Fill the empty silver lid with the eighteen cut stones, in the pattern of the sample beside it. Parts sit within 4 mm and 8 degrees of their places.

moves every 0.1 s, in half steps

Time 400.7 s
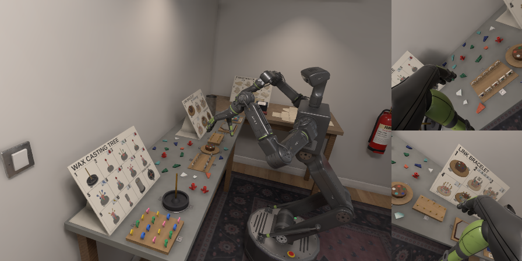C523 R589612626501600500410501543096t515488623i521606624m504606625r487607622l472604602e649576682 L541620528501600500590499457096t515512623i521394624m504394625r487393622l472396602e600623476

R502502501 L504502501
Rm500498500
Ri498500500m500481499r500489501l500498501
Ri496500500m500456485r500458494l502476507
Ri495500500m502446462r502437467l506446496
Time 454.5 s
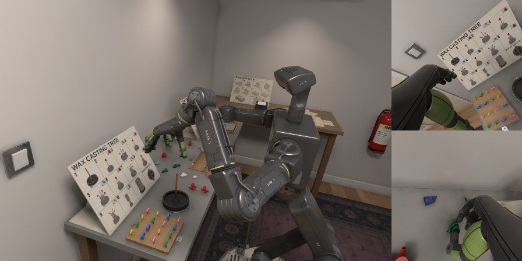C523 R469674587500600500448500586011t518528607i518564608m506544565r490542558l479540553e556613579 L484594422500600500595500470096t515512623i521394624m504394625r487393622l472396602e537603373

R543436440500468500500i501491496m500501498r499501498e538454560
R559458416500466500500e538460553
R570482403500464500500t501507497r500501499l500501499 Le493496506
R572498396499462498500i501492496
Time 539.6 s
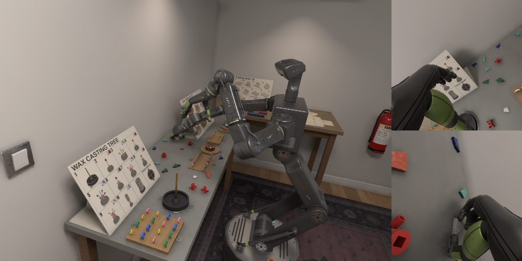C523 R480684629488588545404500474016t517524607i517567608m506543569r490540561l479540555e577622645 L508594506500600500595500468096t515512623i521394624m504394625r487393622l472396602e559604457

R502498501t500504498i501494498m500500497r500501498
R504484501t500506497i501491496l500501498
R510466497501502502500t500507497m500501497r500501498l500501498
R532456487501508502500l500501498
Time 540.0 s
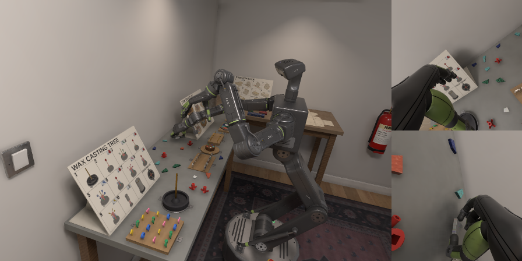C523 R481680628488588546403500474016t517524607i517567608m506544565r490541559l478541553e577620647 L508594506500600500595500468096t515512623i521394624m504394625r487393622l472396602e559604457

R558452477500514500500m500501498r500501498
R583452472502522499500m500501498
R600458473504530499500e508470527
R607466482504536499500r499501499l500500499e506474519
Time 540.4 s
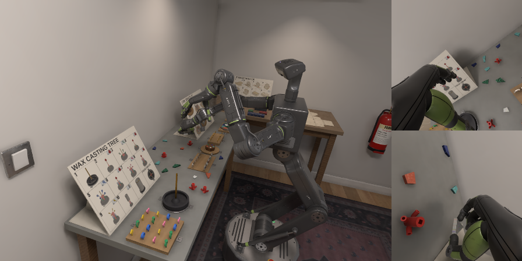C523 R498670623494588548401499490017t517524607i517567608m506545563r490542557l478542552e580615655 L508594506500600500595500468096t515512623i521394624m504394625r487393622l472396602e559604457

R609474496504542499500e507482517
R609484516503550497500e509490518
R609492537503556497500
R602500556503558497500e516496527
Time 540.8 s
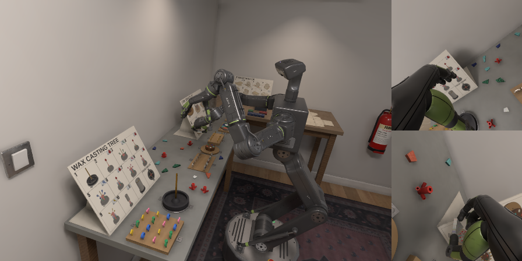C523 R522665626512587549403499525017t517524607i517567608m506545563r490542556l478542551e582614660 L508594506500600500595500468096t515512623i521394624m504394625r487393622l472396602e559604457

R595506568503558497500e517472530
R587506579503560495500e518448532
R583506584503560495500e520438534
R580506589501560498500e529434535
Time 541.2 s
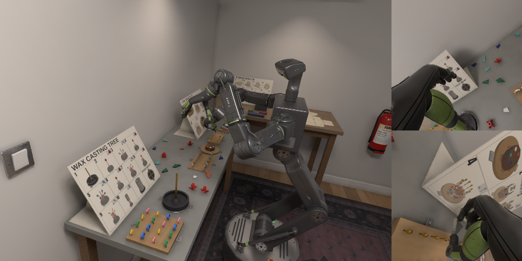C523 R542666642533585540423499564017t517524607i517567608m506545563r490542556l478542551e587606668 L508594506500600500595500468096t515512623i521394624m504394625r487393622l472396602e560604457

R579502592500558500500e536430538
R579502594498558499500e542430536
R577502594498556501500e548434536
R579508594499554502500e561464547
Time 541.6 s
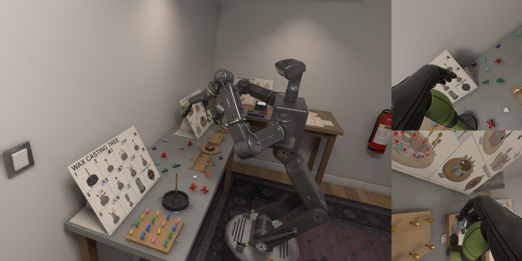C523 R559666661546586523456499590017t517524607i517567608m506545563r490542556l478542551e597592677 L508594506500600500595500468096t515512623i521394624m504394625r487393622l472396602e559604457

R579508592497552505500e572492554
R571518579497544505500e571506550
R558526564499536504500e559512539
R537532541501522502500e533516522
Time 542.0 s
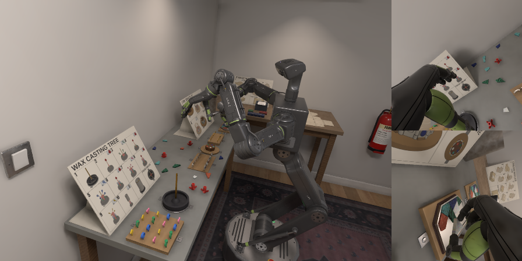C523 R574670678547588505489500599017t517524607i517567608m506545563r490542556l478542551e611593687 L508594506500600500595500468096t515512623i521394624m504394625r487393622l472396602e560604457

R519532522501510502500e515510510
R508520506
R502508501
hold
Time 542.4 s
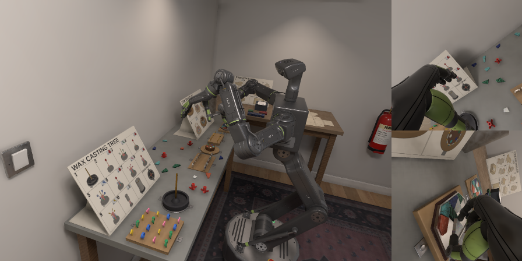C523 R577674680547588503494500600017t517524607i517567608m506545563r490542556l478542551e613595688 L508594506500600500595500468096t515512623i521394624m504394625r487393622l472396602e560604457

hold
hold
R500504500
R498508501500498500500
R499510502
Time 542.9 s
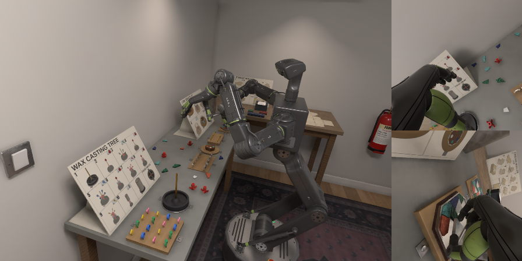C523 R576675680547588504493500600017t517524607i517567608m506545563r490542556l478542551e612595688 L508594506500600500595500468096t515512623i521394624m504394625r487393622l472396602e560604457

R501510502
R502510499
R502508499
R501506502
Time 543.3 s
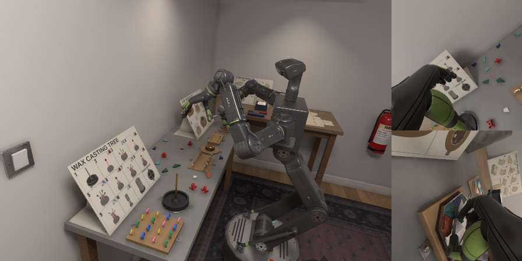C523 R576676681547588504493500600017t517524607i517567608m506545563r490542556l478542551e612596688 L508594506500600500595500468096t515512623i521394624m504394625r487393622l472396602e560604457

R497504503
R497502503
R497502503
R499502502
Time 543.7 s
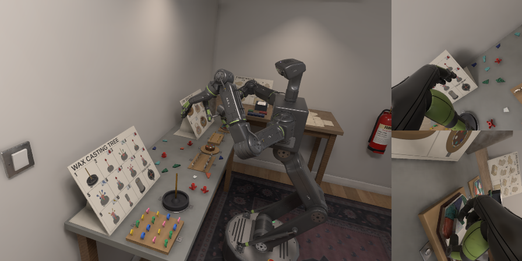C523 R575677681547588504493500600017t517524607i517567608m506545563r490542556l478542551e611596688 L508594506500600500595500468096t515512623i521394624m504394625r487393622l472396602e560604457

R501502502
hold
hold
hold
Rt499505498i501493498
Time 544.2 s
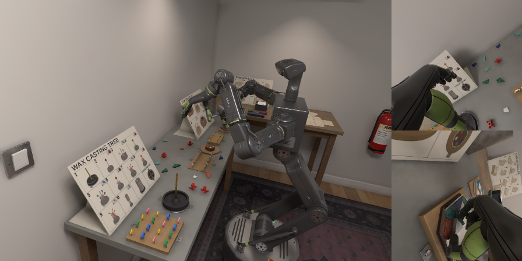C523 R575677681547588504493500600017t517524607i517567608m506545563r490542556l478542551e611596688 L508594506500600500595500468096t515512623i521394624m504394625r487393622l472396602e560604457

R502504501t500502499i501498499
Rt500499500i500501500
Rt500496500i499503500
Ri499503500
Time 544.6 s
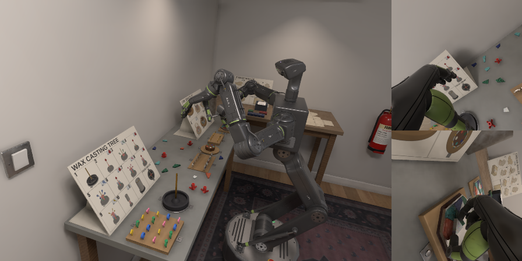C523 R575677681547588504493500600019t517523607i517569608m506545563r490542556l478542551e611596688 L508594506500600500595500468096t515512623i521394624m504394625r487393622l472396602e560604457

R502502499t500499500i500503500m500499502r500499501l500499501
Rm500499505r500497503
Rm500500506r500499506l501498505
Rm500500506r500499505l501499504
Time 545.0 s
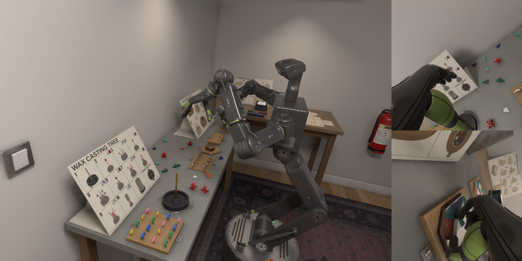C523 R575677681547588504493500600021t517522607i517571608m506544567r490540559l478540553e611596688 L508594506500600500595500468096t515512623i521394624m504394625r487393622l472396602e560604457

Rm500500506
Rm500499505r500500502l500500502
Rt501505500i501495500r500500504l501499504
hold
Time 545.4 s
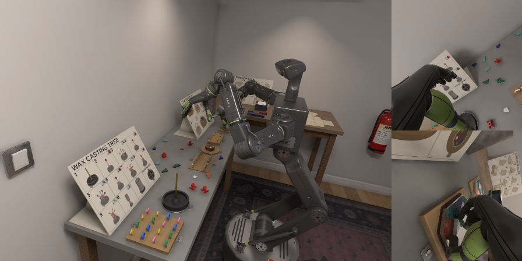C523 R575677681547588504493500600019t517523607i517570608m506544574r490540564l478539557e611596688 L508594506500600500595500468096t515512623i521394624m504394625r487393622l472396602e560604457

Ri500495499
Rt500502499i500495499
Ri500495500
Rt500502499i501495500
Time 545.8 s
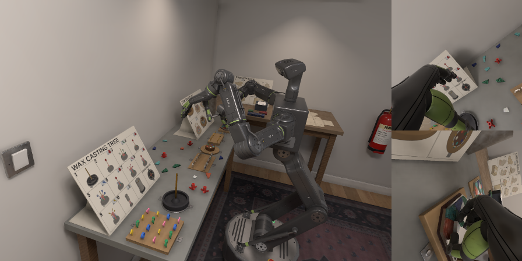C523 R575677681547588504493500600011t517528606i518564608m506544574r490540566l479539559e611596688 L508594506500600500595500468096t515512623i521394624m504394625r487393622l472396602e560604457

Rt500503500i500495500
Rt500504500i500495500
Rt500504500i500495500
Rt500504500i500495500
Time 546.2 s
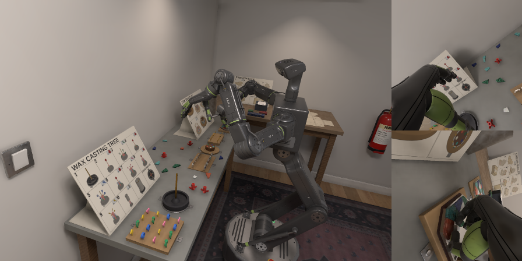C523 R575677681547588504493500600004t517532606i518558608m506544574r490540566l479539559e611596688 L508594506500600500595500468096t515512623i521394624m504394625r487393622l472396602e560604457

Rt500503500i501495500
Rt500503500i501495500
Rt500503500
Rt500503500
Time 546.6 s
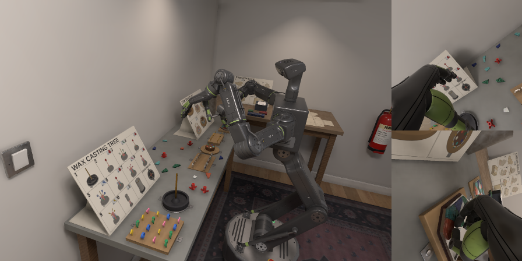C523 R575677681547588504493500600000t517536606i519552608m506544574r490540566l479539559e611596688 L508594506500600500595500468096t515512623i521394624m504394625r487393622l472396602e560604457

Rt500504500
Rt500504500
Rt500504500
Rt500502500
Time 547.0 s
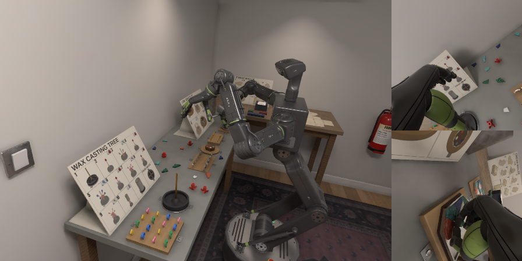C523 R575677681547588504493500600000t517539607i519552608m506544574r490540566l479539559e611596688 L508594506500600500595500468096t515512623i521394624m504394625r487393622l472396602e560604457

Rt500502498i500497498m500500499r500500499l500501499
R502500501t501503497i501495497m500500497r500500497l500500498
R502490501499498502500l501500497
R504478501500496506500m500500498l501500498
R506474500499492517500t500498500i499503500l500501500
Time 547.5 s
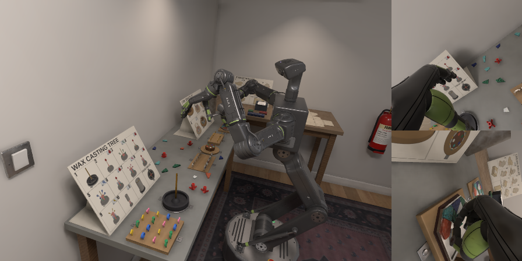C523 R575674681545589504491500600000t518539606i520550607m507544571r490540563l479539557e613595689 L508594506500600500595500468096t515512623i521394624m504394625r487393622l472396602e560604457

R511474503496486528500t499490502i498514501m500500502r500500502l500500501
R522480512494480537500t499483501i497520500m500500503l500500502
R530488518493478540500t499484500i497518500r500500502
R530494518492480538500m500500502l500500502e627526528
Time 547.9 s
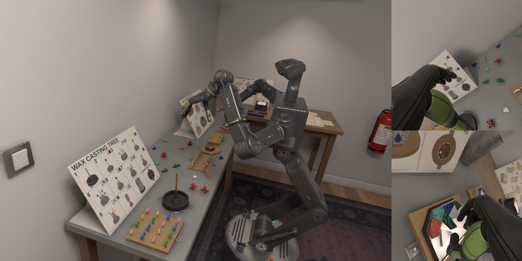C523 R578670683520598504478500597017t517524607i517569608m507544573r490540565l479539558e633594696 L508594506500600500595500468096t515512623i521394624m504394625r487393622l472396602e560604457

R527500515492482531500
R522502512494486523500i500501500
R513502509496492516500
R507502504496496509500
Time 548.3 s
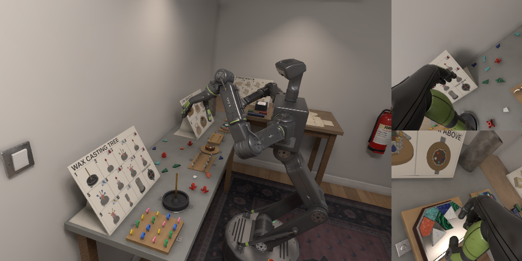C523 R581669686501600501468500595022t516521606i517573608m507543574r490540566l479539560e653600698 L509594506500600500595500468096t515512623i521394624m504394625r487393622l472396602e559604457

hold
R502502499500500500500
hold
hold
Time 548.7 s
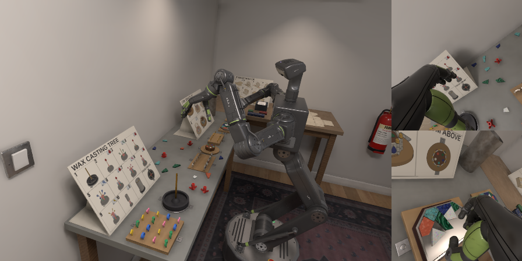C523 R582669686500600500467500594022t516521606i517573608m507543574r490540566l479539560e655601698 L508594506500600500595500468096t515512623i521394624m504394625r487393622l472396602e559604457

hold
hold
R501502498
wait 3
R504502493500508500500
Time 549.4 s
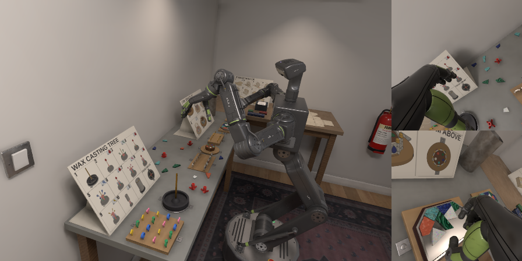C523 R582670686500600500467500594022t516521606i517573608m507543574r490540566l479539560e655600698 L508594506500600500595500468096t515512623i521394624m504394625r487393622l472396602e559604457

R508502485500518500500t501506500i501494500
R512504478500528500500t501512500i501488500
R513512473500536500500i501488500
R510524478500538500500i501495500
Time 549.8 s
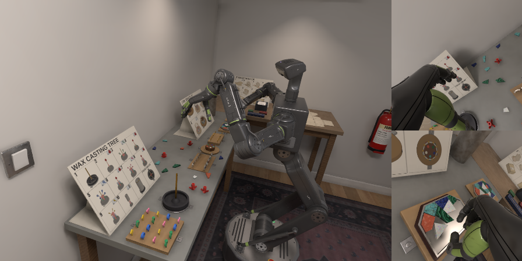C523 R584670681500600500487500599008t517530606i518563608m507543574r490540566l479539560e647599698 L508594506500600500595500468096t515512623i521394624m504394625r487393622l472396602e559604457

R505532490500536500500t500504500i500495500
R503528497500530500500t500504500i500497500
R502520499500520500500t500495499i501496499m500500499l500500499
R502510499500510500500t500498500i500499500m499500500l501500500
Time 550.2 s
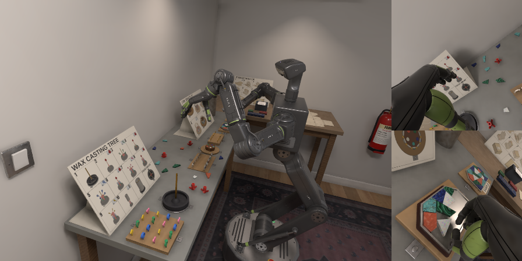C523 R584676680500600500509500600002t517534606i518558608m507543574r490540566l479539559e638601697 L508594506500600500595500468096t515512623i521394624m504394625r487393622l472396602e559604457

Rt500499500i500499500
Rt500504499i500497499m500500498r500501498l500500499
R502502501t500501500i500500499m501500500r500500501l499500500
Rt500501499i500498499m500500499r500500499l500500499
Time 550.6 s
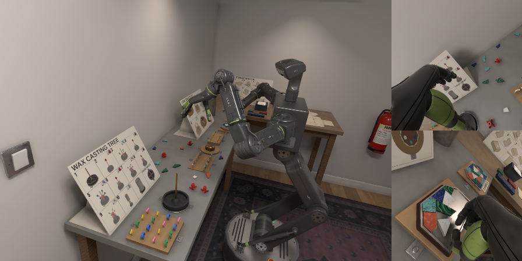C523 R584676680500600500510500599001t517534606i519557607m506543573r490540565l478539559e638601697 L508594506500600500595500468096t515512623i521394624m504394625r487393622l472396602e559604457

R501506502t500502501i500502501m500500501r500500501l500500501
R501512504
R503514503498498501500
R502512501
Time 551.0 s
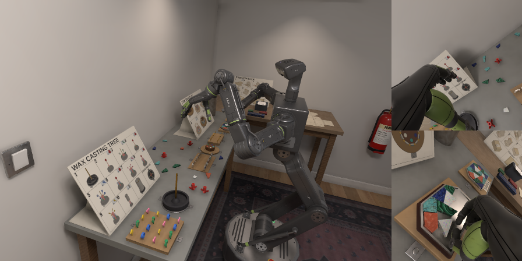C523 R584678681500600500510500600000t518536607i519558608m506543574r490540566l478539560e638602697 L508594506500600500595500468096t515512623i521394624m504394625r487393622l472396602e559604457

R501510502
R498508501
R496506499500502500500
R498502499500510500500
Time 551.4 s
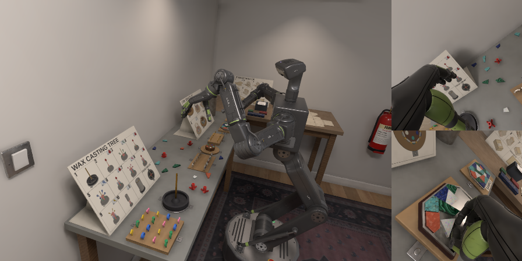C523 R584679681500600500510500599000t518536607i519558608m506543574r490540566l478539560e637602697 L508594506500600500595500468096t515512623i521394624m504394625r487393622l472396602e559604457

R498502499500518500500
R498502499500522500500
R499502498500522500500
R499500498500524500500
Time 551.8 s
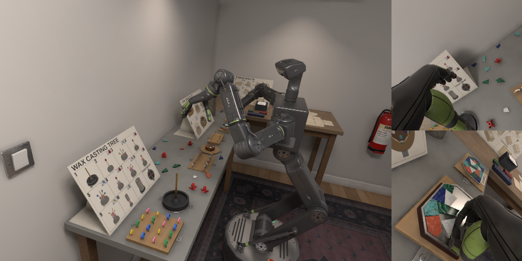C523 R583679681500600500525500597000t517536607i519558608m506543574r490540566l478539560e633602696 L508594506500600500595500468096t515512623i521394624m504394625r487393622l472396602e559604457

R498500499500524500500
R498502501500522500500
R496502501500522500500
R496502501500520500500
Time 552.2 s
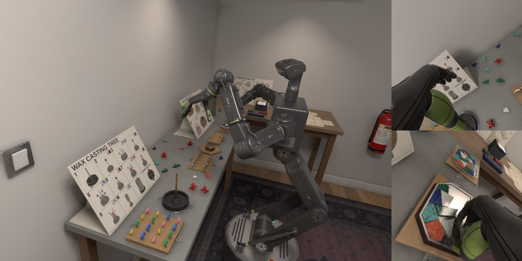C523 R582679681500600500542500591000t517536607i519558608m506543574r490540566l478539560e629603695 L508594506500600500595500468096t515512623i521394624m504394625r487393622l472396602e559604457

R498502501500518500500
R498502501500514500500
R496502501500508500500
R497502503
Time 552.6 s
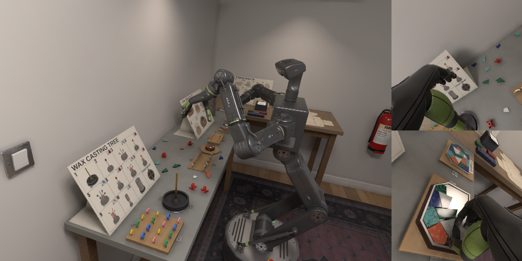C523 R581679681501600500551500586000t517536607i519558608m506543574r490540566l478539560e627604695 L508594506500600500595500468096t515512623i521394624m504394625r487393622l472396602e559604457

R497502503
Rt501499500
R502502499
hold
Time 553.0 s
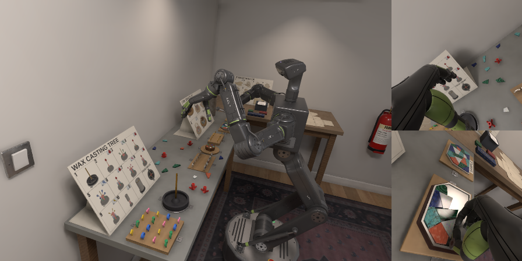C523 R581679681500600500551500586000t517536607i519558608m506543574r490540566l478539560e627604695 L508594506500600500595500468096t515512623i521394624m504394625r487393622l472396602e559604457

hold
Rt502500500
hold
hold
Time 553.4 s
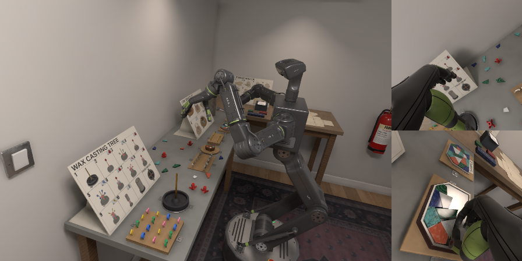C523 R581679681500600500551500586000t517535606i519558608m506543574r490540566l478539560e627604695 L508594506500600500595500468096t515512623i521394624m504394625r487393622l472396602e559604457

R501502504500504500500
R502502506500506500500
R502502506500506500500
R501502504500506500500
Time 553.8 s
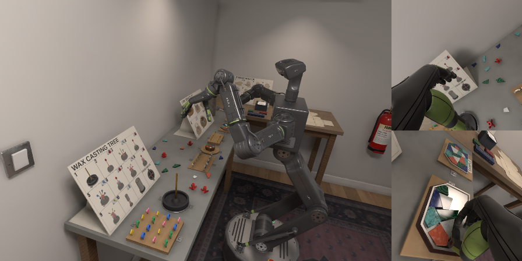C523 R581679682500600500555500584001t518535607i519558608m506543574r490540566l478539560e627604695 L508594506500600500595500468096t515512623i521394624m504394625r487393622l472396602e559604457

Rt501501499
R501502502
hold
hold
R504502499
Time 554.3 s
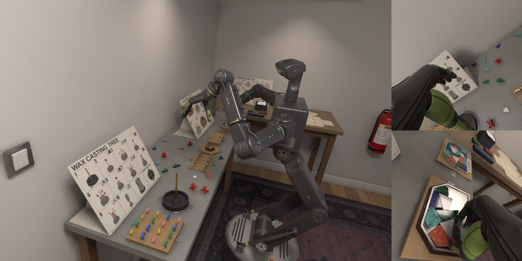C523 R581679682501600500555500583000t518536606i519558608m506543574r490540566l478539560e627604695 L508594506500600500595500468096t515512623i521394624m504394625r487393622l472396602e559604457

R506500498t501500501
R504490499t500500501
R504480499498498501500
R506476498500488500500t499500500
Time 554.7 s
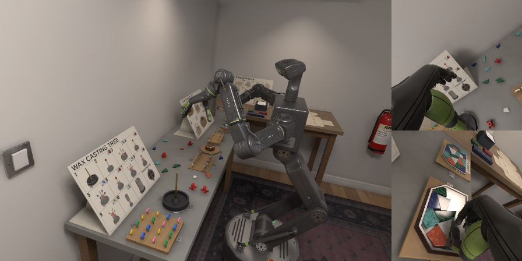C523 R581677682500600500555500584000t518536606i519558608m506543574r490540566l478539560e628603695 L508594506500600500595500468096t515512623i521394624m504394625r487393622l472396602e559604457

R508476498500480500500
R506486498500486500500
hold
hold
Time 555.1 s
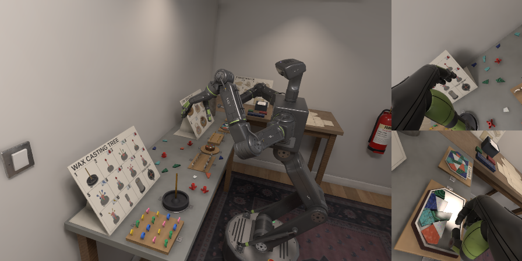C523 R582673681500600500547500589000t518536606i519558608m506543574r490540566l478539560e631602696 L508594506500600500595500468096t515512623i521394624m504394625r487393622l472396602e559604457

hold
hold
R502496501501494502500
R502490501499486502500
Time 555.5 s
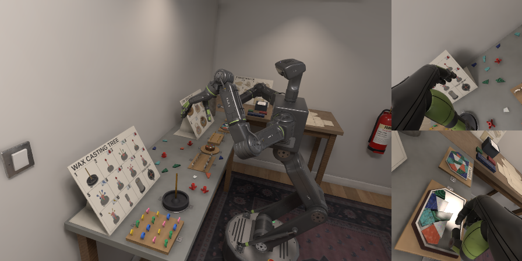C523 R582673681500600500545500589000t518536606i519558608m506543574r490540566l478539560e631601696 L508594506500600500595500468096t515512623i521394624m504394625r487393622l472396602e559604457

R502490499496476501500
R501492498494466502500t500493500i499506500
R500494494494456502500t499483501i498518500
R500496492492448502500t497477507i497523506
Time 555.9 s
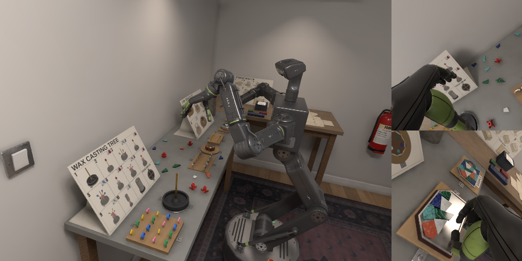C523 R582671680500600496521504598011t517529607i518566608m506543574r490540566l478539560e638601697 L508594506500600500595500468096t515512623i521394624m504394625r487393622l472396602e559604457

R497498490492446502500t496483507i497517506e547494505
R497500490492446502500t498490504e544494502
R497502488492446500500t500496501
R499502488491448498500
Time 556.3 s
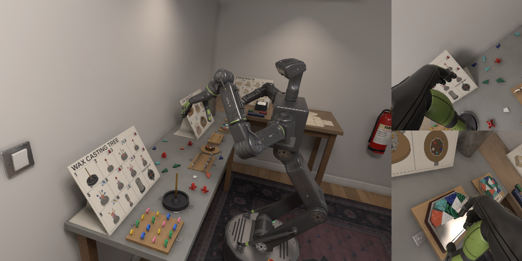C523 R581670678502599489480511597037t515511613i515583614m506543574r490540566l478539560e648601698 L508594506500600500595500468096t515512623i521394624m504394625r487393622l472396602e560603457

R497502488493454498500
R497502490496460499500
R500502494496470499500
R501502496498482499500
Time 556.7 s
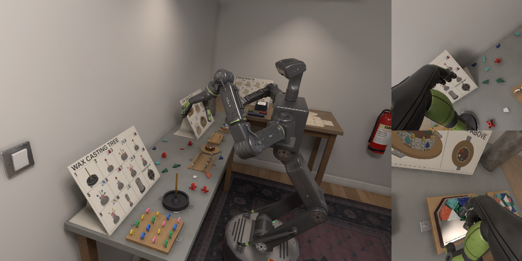C523 R580670676508599486452516586037t515510613i515583614m506543574r490540566l478539560e654602698 L508594506500600500595500468096t515512623i521394624m504394625r487393622l472396602e560603457

R499500498500492500500
hold
R502502499
hold
hold
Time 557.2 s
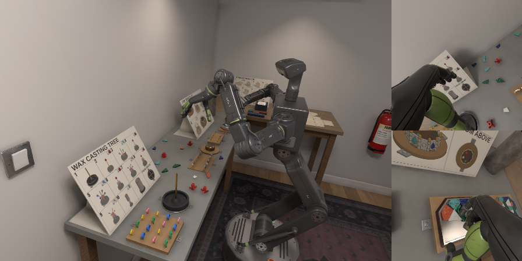C523 R580670675508599487449516584037t515510613i515583614m506543574r490540566l478539560e655602698 L508594506500600500595500468096t515512623i521394624m504394625r487393622l472396602e560603457

R502506499
R500512500
R498514501
R496512501
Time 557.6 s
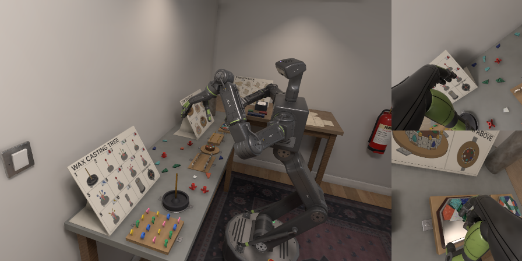C523 R580672676508599487449516584037t515510613i515583614m506543574r490540566l478539560e654602698 L508594506500600500595500468096t515512623i521394624m504394625r487393622l472396602e560603457

R498512501
R502512499
R502510499
R502510499
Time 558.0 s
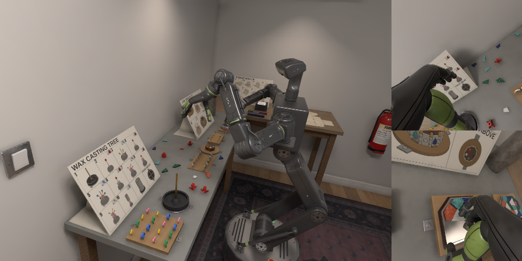C523 R579674676508599487449516584037t515510613i515583614m506543574r490540566l478539560e653602698 L508594506500600500595500468096t515512623i521394624m504394625r487393622l472396602e560603457

R500512500
R500512500
R502500499
hold
